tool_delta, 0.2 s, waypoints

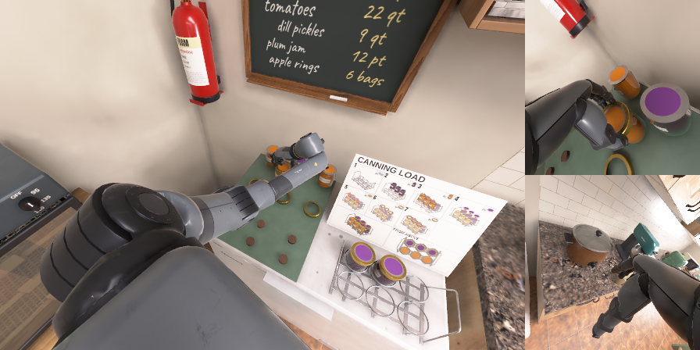R 626 298 -112, 2 100 1, 97 -2 25, 96, tips 17 -13 122, 29 106 123, 6 107 125, -18 107 121. L 95 632 611, -2 100 1, 73 2 -68, 65, tips 18 -7 124, 27 -88 125, 6 -88 125, -14 -43 56. Base. Camera 740, 0 75 66, 100 0 0

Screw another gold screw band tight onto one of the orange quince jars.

R501500500 L496502507499499541485t501465494i499517499m499517497r500500500
